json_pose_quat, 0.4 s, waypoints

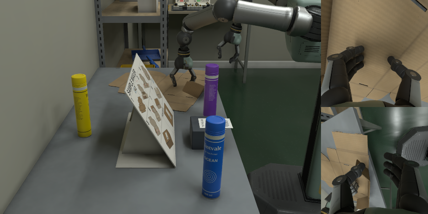R 406 -184 110, 25 -1 -97, -97 1 -25, 44, tips 0 -32 145, 23 31 147, 0 30 146, -23 30 147. L 609 24 19, 0 0 -100, 97 23 0, 57, tips 0 41 144, 23 -32 145, 0 -33 145, -23 -34 145. Base. Camera 378 1672 624, 19 -89 -40, -98 -20 -1
{"right": {"position": [0.406, -0.184, 0.110], "rotation": [0.088, -0.698, 0.704, -0.093], "gripper": 0.044, "thumb": [0.000, -0.032, 0.145], "index": [0.023, 0.031, 0.147], "middle": [0.000, 0.030, 0.146], "ring": [-0.023, 0.030, 0.147]}, "left": {"position": [0.609, 0.024, 0.019], "rotation": [0.001, -0.620, -0.785, -0.001], "gripper": 0.057, "thumb": [0.000, 0.041, 0.144], "index": [0.023, -0.032, 0.145], "middle": [0.000, -0.033, 0.145], "ring": [-0.023, -0.034, 0.145]}, "base": [0.000, 0.000, 0.000]}

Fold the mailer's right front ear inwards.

{"right": {"position": [0.398, -0.196, 0.108], "rotation": [0.085, -0.699, 0.705, -0.087], "index": [0.023, 0.030, 0.147]}, "left": {"position": [0.594, 0.005, 0.000], "rotation": [0.008, -0.599, -0.801, 0.007], "gripper": 0.060, "thumb": [0.000, 0.040, 0.145], "index": [0.023, -0.036, 0.146], "middle": [0.000, -0.038, 0.146], "ring": [-0.023, -0.038, 0.146]}}
